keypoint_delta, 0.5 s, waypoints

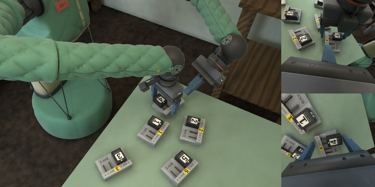R 93 761 560, 0 100 0, -64 0 77, 92. L 175 723 584, -67 64 -38, -50 0 87, 0. Camera 795, 1 78 62, 100 -1 0

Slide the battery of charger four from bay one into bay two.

R500503500474500531525500469 L499496500
